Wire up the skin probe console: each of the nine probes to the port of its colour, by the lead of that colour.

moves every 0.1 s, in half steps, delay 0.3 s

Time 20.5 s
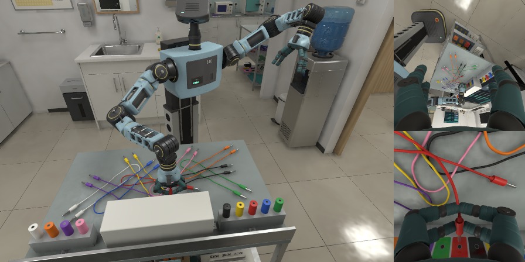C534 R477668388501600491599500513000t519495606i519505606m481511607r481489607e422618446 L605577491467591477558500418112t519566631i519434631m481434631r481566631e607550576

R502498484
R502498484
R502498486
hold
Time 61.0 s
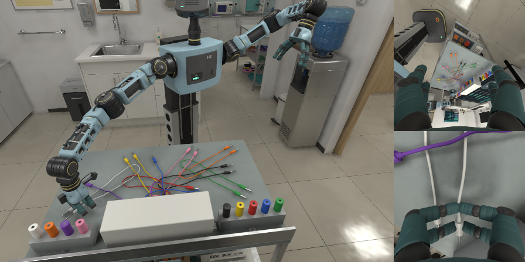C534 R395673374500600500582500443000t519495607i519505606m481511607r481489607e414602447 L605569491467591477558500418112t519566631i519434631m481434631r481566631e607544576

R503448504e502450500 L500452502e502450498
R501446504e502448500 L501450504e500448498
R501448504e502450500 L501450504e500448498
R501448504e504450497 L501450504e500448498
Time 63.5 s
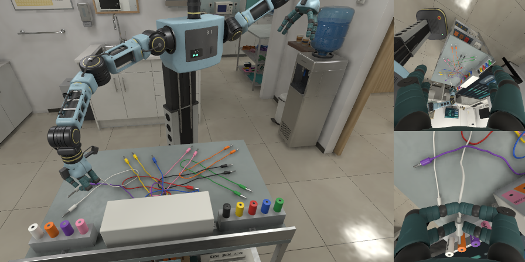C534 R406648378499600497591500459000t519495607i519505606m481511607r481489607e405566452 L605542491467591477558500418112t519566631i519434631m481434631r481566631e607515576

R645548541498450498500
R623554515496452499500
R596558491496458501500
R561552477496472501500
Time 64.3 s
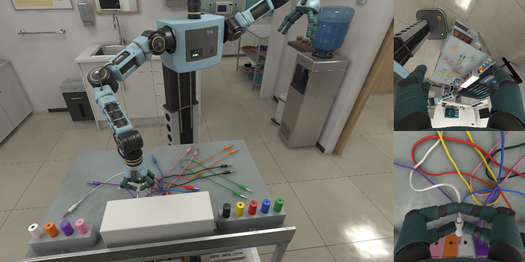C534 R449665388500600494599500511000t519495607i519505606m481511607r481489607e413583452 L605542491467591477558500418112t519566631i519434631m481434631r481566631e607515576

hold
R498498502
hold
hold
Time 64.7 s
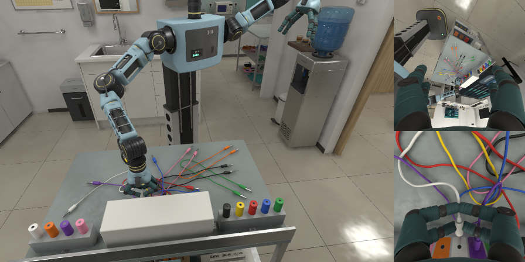C534 R450667386501600494599500513000t519495607i519505606m481511607r481489607e415585452 L605542491467591477558500418112t519566631i519434631m481434631r481566631e607515576

hold
R496498501
hold
hold
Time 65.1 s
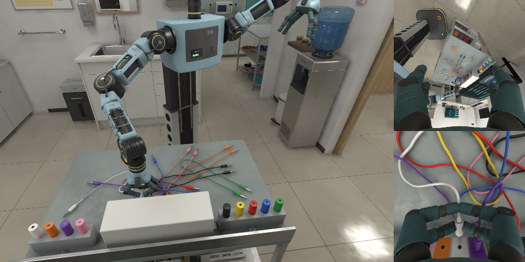C534 R450667386501600494599500513000t519495607i519505606m481511607r481489607e415585452 L605542491467591477558500418112t519566631i519434631m481434631r481566631e607515576

hold
hold
R503500494502500500500i500480478
R504500487
R506500483504500499500
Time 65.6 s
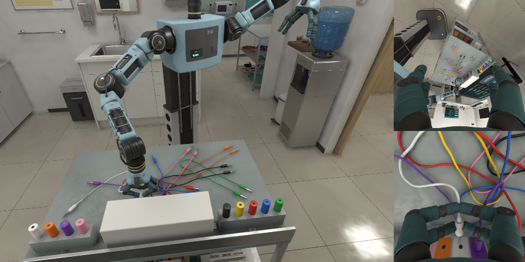C534 R450667386501600494599500512000t519495607i519505606m481511607r481489607e415585452 L605542491467591477558500418112t519566631i519434631m481434631r481566631e607515576

R506498483
R504498485
R502498486
R502498486
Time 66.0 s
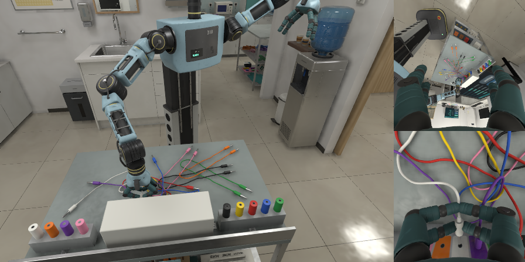C534 R451668383501600496599500512000t519495607i519505606m481511607r481489607e418586451 L605542491467591477558500418112t519566631i519434631m481434631r481566631e607515576

R502498486
hold
hold
hold
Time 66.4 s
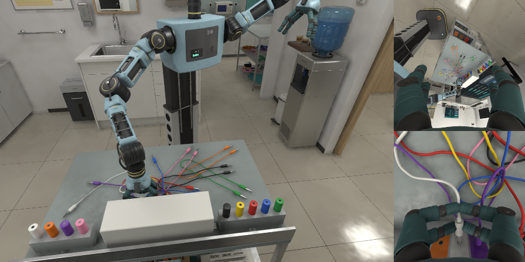C534 R451668380501600497599500512000t519495607i519505606m481511607r481489607e421587449 L605542491467591477558500418112t519566631i519434631m481434631r481566631e607515576

R500498502498500500500
hold
hold
R499498496
R500498488
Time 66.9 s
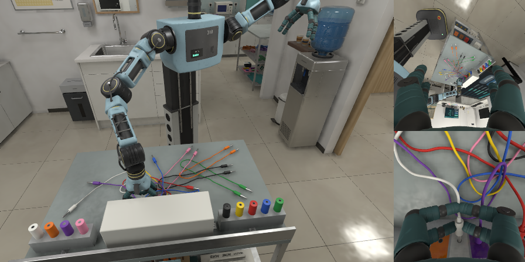C534 R451668379501600496599500512000t519495607i519505606m481511607r481489607e423588449 L605542491467591477558500418112t519566631i519434631m481434631r481566631e607515576

R501498480
R503496475
R502496473
R505498475
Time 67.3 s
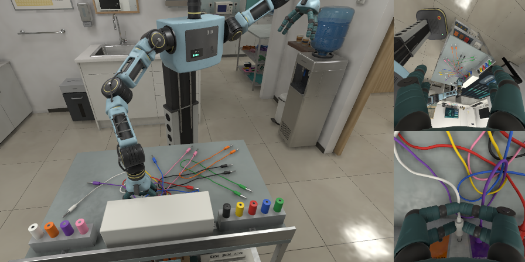C534 R451668378501600496599500512000t519495607i519505606m481511607r481489607e424588448 L605542491467591476558500418112t519566631i519434631m481434631r481566631e607515576

R504498473
R504498473
R503498475
hold
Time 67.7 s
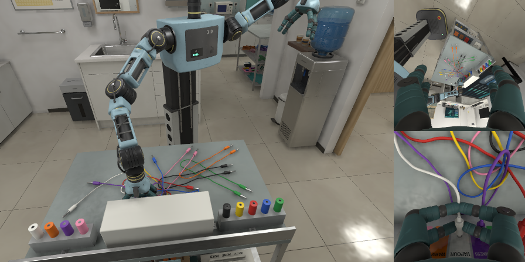C534 R452667376501600496599500513000t519495607i519505606m481511607r481489607e429589446 L605542493467591476558500418112t519566631i519434631m481434631r481566631e607515575

hold
hold
R503498490500500502500
hold
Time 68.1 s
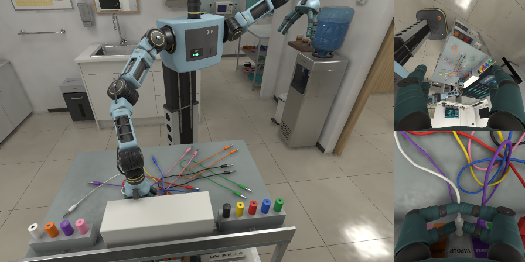C534 R452668374501600496599499513000t519495607i519505606m481511607r481489607e430589445 L605542492467591476558500418112t519566631i519434631m481434631r481566631e607515575

hold
R501498494t500513488i500482481m500480480r500521480
R500498498t500503495i500492492m500489491r500512490
R500498500t500491501i500507501m500502500r500499500
Rt500487502i500513503m500507502r500494502
Rt500487503i500515503m500508502r500493502
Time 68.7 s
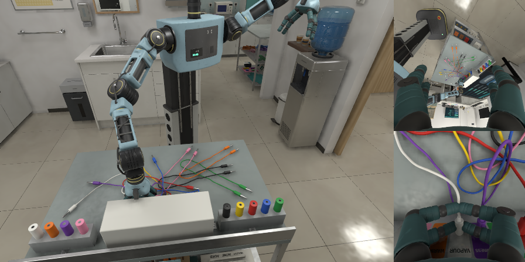C534 R452667374501600496599500513000t519495607i519505606m481511607r481488607e430589445 L605542492467591476558500418112t519566631i519434631m481434631r481566631e607515575

R500496502t500491502m500508503r500494502
R501482506502504500500t500497501i500504501m500507503r500497501
R500464512500514500500t500501500m500507503r500499500
R499450520500536500500m500504502
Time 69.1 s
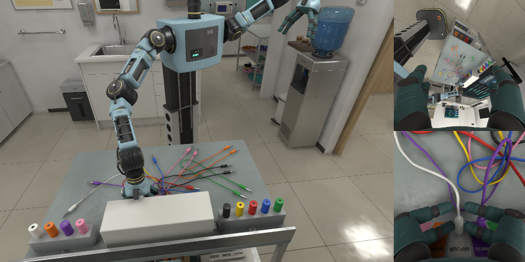C534 R452667373501600496599500513018t519482609i519516609m481515607r481483609e429589445 L605542491467591477558500418112t519566631i519434631m481434631r481566631e607515575

R498446529502560498500m500499500
R497446537502576498500r500501500
R496448541502586498500m500497499
R494448547502588498500
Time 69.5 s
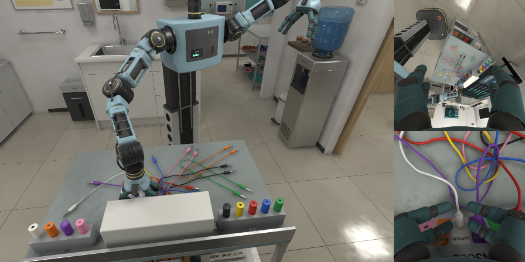C534 R452662375500600496600500500020t519482609i519518609m481521610r481481609e425587446 L605542491467591477558500418112t519566631i519434631m481434631r481566631e607515576

R493450551501590496500
R490454558501590496500e444450522
R486456562501588496500
R483462565503584495500
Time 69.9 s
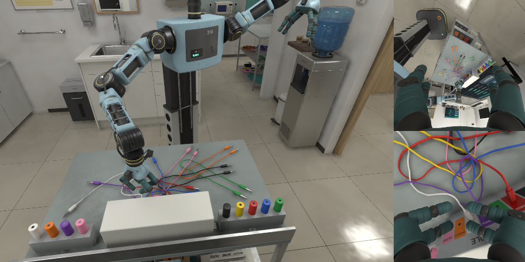C534 R451653382500600496588498453020t519482609i519518609m481519609r481482609e417583450 L605542491467591477558500418112t519566631i519434631m481434631r481566631e607515576

R483466565503580495500e454426518
R487472564504572497500e462462530
R487476564504568497500e466508547
R478478572502570498500
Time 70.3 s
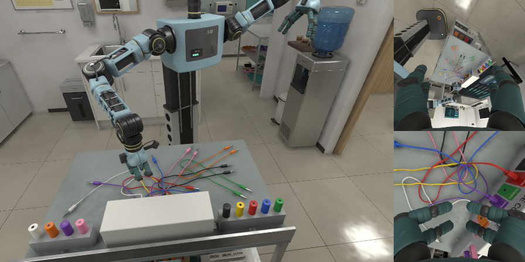C534 R449646393500600496549497413020t519482609i519518609m481518609r481482609e405569454 L605542491467591477558500418112t519566631i519434631m481434631r481566631e607515576

R465480582502578498500
R453488595502586500500
R444496609502592500500
R433510618502592500500
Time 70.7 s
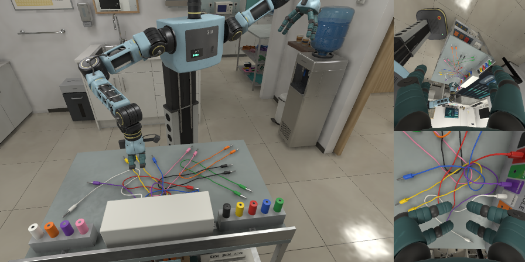C534 R447642403501600497516497401020t519482609i519518609m481518609r481482609e400571461 L605542491467591477558500418112t519566631i519434631m481434631r481566631e607515576

R422524626504592499500e503564667
R414544625504586499500e529570678
R410562621504580499500e552566674
R414580607504568501500e567558650
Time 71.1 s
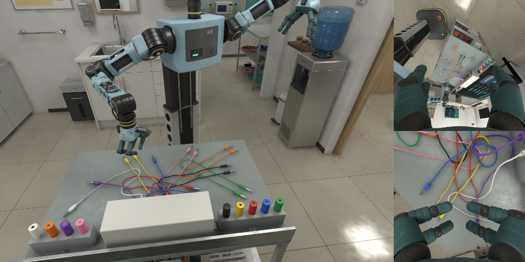C534 R437642420501600497464498407020t519482609i519518609m481518609r481482609e395582483 L605542491467591477558500418112t519566631i519434631m481434631r481566631e607515576

R424592591504560501500
R446592564502544502500
R471582536502526502500
R488556516500512502500
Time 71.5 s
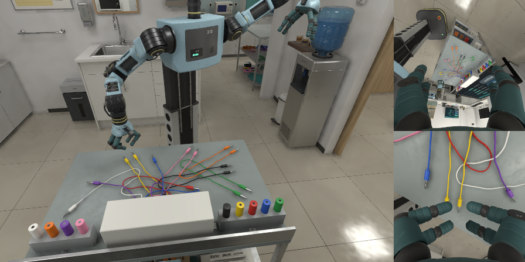C534 R422652439501600499427500432020t519482609i519518609m481518609r481482609e401593512 L605542492467591477558500418112t519566631i519434631m481434631r481566631e607515575

hold
hold
R500502502500500500500
hold
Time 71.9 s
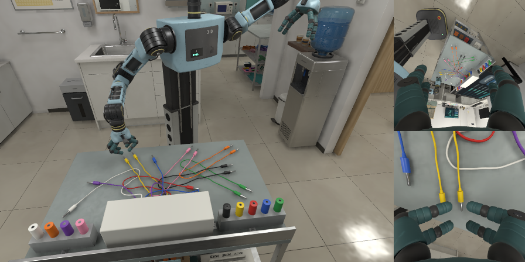C534 R417665445500600499417499445020t519482609i519518609m481518609r481482609e408597521 L605542491467591477558500418112t519566631i519434631m481434631r481566631e607515575

hold
hold
hold
R500500500
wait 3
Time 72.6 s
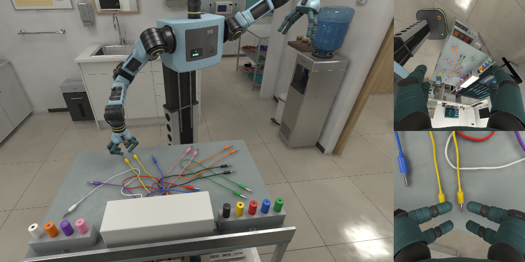C534 R417665445500600499417499445020t519482609i519518609m481518609r481482609e408597521 L605542491467591477558500418112t519566631i519434631m481434631r481566631e607515575

R505514491500498500500
R510530483500494500500
R517550473500490498500
R518560469500488498500
R515560476
R510550484500494500500
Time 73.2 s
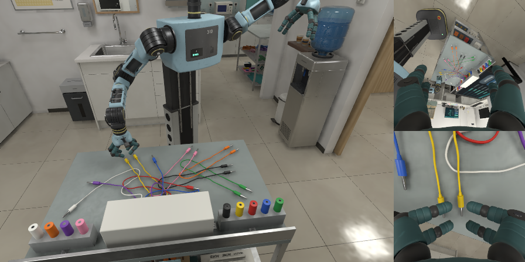C534 R418669444500600500418500443020t519482609i519518609m481518609r481482609e409598519 L605542492467591476558500418112t519566631i519434631m481434631r481566631e607515575

R503538495
R500526500
R500516502
R500506502
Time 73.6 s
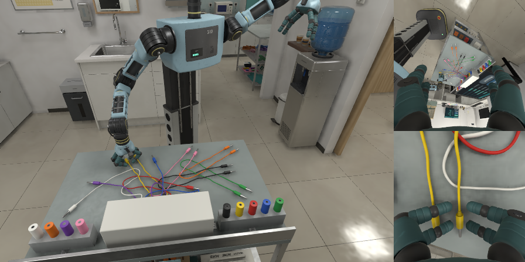C534 R420678439500600500420500439020t519482609i519518609m481518609r481482609e410602513 L605542491467591477558500418112t519566631i519434631m481434631r481566631e607515575

Rr500499500
hold
hold
Rt500504501i500496501m500496501r500504501
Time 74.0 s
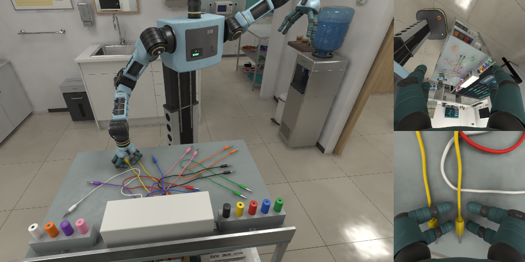C534 R421680439500600500421500439019t519483609i519518609m481518609r481483609e411603512 L605542492467591476558500418112t519566631i519434631m481434631r481566631e607515575

hold
Rt500505501i500496501m500496501
Rt500505500i500495500m500495500r500505500
Rt500505500i500495500m500498500r500505500
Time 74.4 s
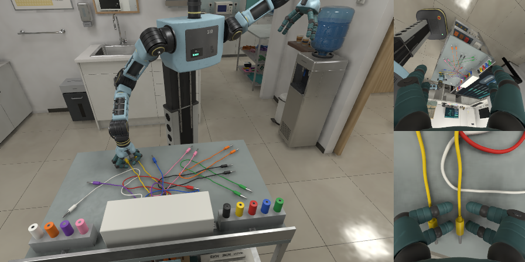C534 R421680439500600500421500439014t519485609i519516609m481516609r481485609e411603512 L605542492467591476558500418112t519566631i519434631m481434631r481566631e607515575

Rt500505500i500495500m500501500r500499500
Rt500505500i500495500r500499500
Rt500505500i500495500
Rt500505500
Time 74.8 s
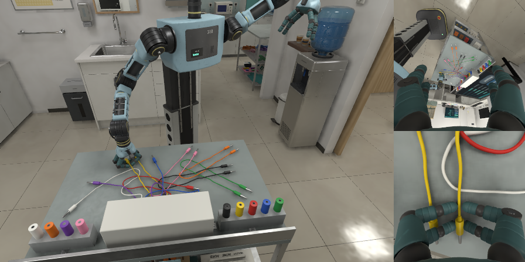C534 R421680439500600500421500439004t519491609i519511609m481513609r481488609e411603512 L605542492467591476558500418112t519566631i519434631m481434631r481566631e607515575

Rt500503498i500495497m500495498r500505498
Rt500510491i500485487m500484488r500516488
Rt500515484i500477475m500477477r500523477
Rt500516483i500476473m500476475r500523475
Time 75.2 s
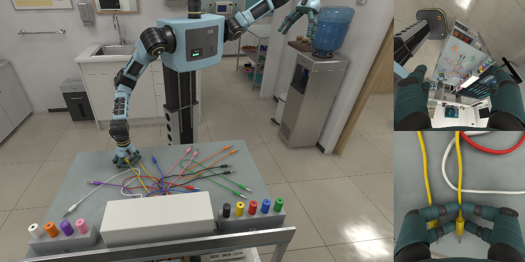C534 R421680439500600500421500439000t519494610i519509609m481515609r481486609e411603512 L605542492467591476558500418112t519566631i519434631m481434631r481566631e607515575

R498502500t500514485i500479476
R498492500500498500500t500514486i500479477m500478477r500522477
R498474500500496500500
R506452497500482500500
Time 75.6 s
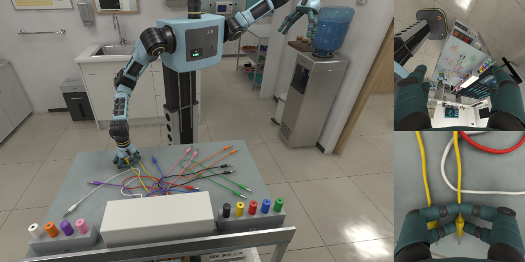C534 R421681439500600500421500439000t519496606i519505607m481512607r481489607e411603512 L605542491467591477558500418112t519566631i519434631m481434631r481566631e607515575

R517434492498460500500
R536430485498436500500
R555434476498418498500e458466459
R571446470498410498500e462472441
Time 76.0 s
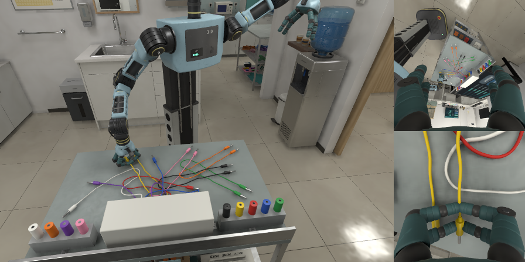C534 R421676439500600500424500435000t519496607i519505607m481511607r481489607e410602512 L605542491467591477558500418112t519566631i519434631m481434631r481566631e607515575

R582456464498408500500e470476425
R589466459498408500500e480484412
R595470455498408500500
R600476452498408500500
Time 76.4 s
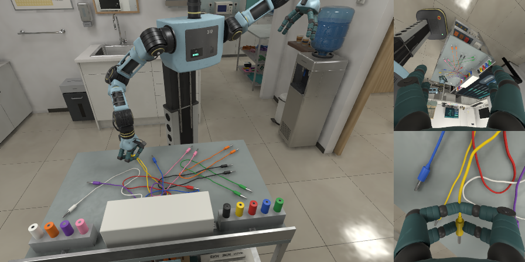C534 R432665434500600498468498405000t519496607i519505607m481511607r481489607e402596504 L605542491467591476558500418112t519566631i519434631m481434631r481566631e607515575

R604478449498408500500
R606482447498408500500
R607486445498406500500
R607488443498406500500
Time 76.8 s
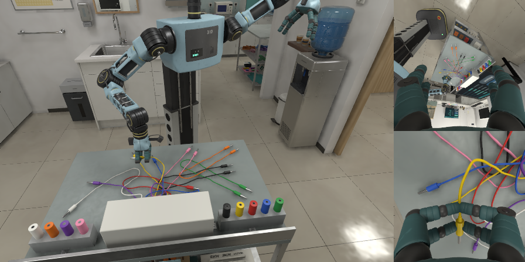C534 R447661427500600498515498401000t519496607i519505607m481511607r481489607e401594491 L605542491467591477558500418112t519566631i519434631m481434631r481566631e607515575

R607492439496408501500
R608494435496408501500
R610498432496408501500
R607504429496406501500
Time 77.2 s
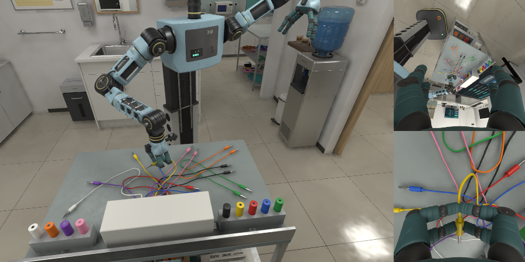C534 R465659418500600497565498424000t519496607i519505607m481511607r481489607e407593471 L605542491467591477558500418112t519566631i519434631m481434631r481566631e607515575

R601512426496406503500m500478478
R587522427496414503500
R567530432496424503500
R545534443496444501500
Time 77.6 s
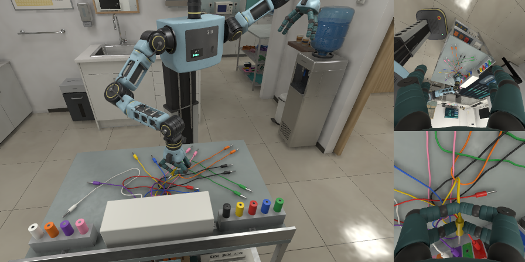C534 R485660404500600496597499475000t519496607i519505606m481511607r481489607e426597454 L605542491467591476558500418112t519566631i519434631m481434631r481566631e607515576

R524534454
R512526470
hold
R501506496
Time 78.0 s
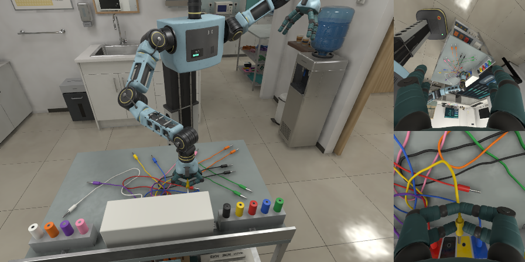C534 R494665394500600495600500509000t519496607i519505606m481511607r481489607e437598449 L605542491467591477558500418112t519566631i519434631m481434631r481566631e607515576

hold
hold
hold
R499500494502496500500
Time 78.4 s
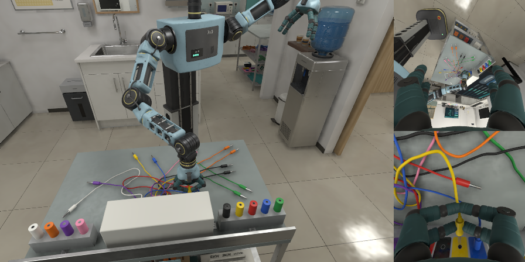C534 R495667391501600494599500512000t519496607i519505607m481511607r481489607e441598448 L605542491467591476558500418112t519566631i519434631m481434631r481566631e607515576

R500500486504494499500
R502500482
R502500482
R502498484
R500498484
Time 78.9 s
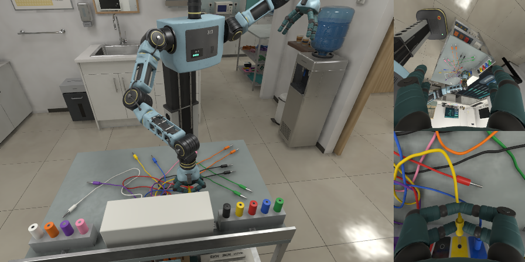C534 R495668390501600496599499514000t519496607i519505607m481511607r481489607e442598448 L605542491467591476558500418112t519566631i519434631m481434631r481566631e607515576

R500498486
R500498486
hold
hold
